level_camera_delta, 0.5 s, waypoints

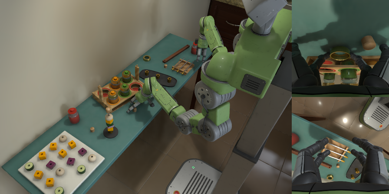R 399 992 1411, 1 100 0, -13 0 -99, 60, tips 18 -38 147, 18 38 147, -18 38 147, -18 -38 146. L -17 1121 1085, -28 90 33, -77 0 -64, 126, tips 19 98 130, 18 -103 128, -18 -35 147, -18 34 147. Base. Camera 1131, 2 70 71, 100 -3 0

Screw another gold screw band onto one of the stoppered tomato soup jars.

R500500500500500500501t500499500i500501500m500500500r500500500 L506469493499499500500t500500500i500500500m500519496r500481496 B500500500
